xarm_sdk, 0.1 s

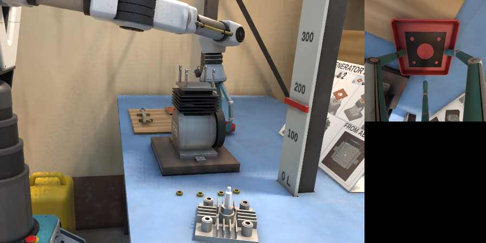R 691 3 793, 6 -9 -99, 100 2 6, 119, tips 0 -66 200, 58 33 200, -57 33 199. Camera 443 -1052 1121, 13 95 -29, 99 -12 5
arm.set_servo_cartesian([691.5, 3.1, 793.0, 176.5, 5.1, 90.7])
arm.set_gripper_position(580)
arm.move_thumb(0.0, -66.4, 199.8)
arm.move_index(57.5, 32.6, 199.6)
arm.move_middle(-56.8, 33.2, 199.5)

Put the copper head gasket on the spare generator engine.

arm.set_servo_cartesian([687.6, 11.1, 821.2, 176.5, 5.0, 90.5])
arm.set_gripper_position(625)
arm.move_thumb(0.0, -71.4, 199.8)
arm.move_index(61.5, 35.6, 199.6)
arm.move_middle(-61.7, 35.2, 199.5)
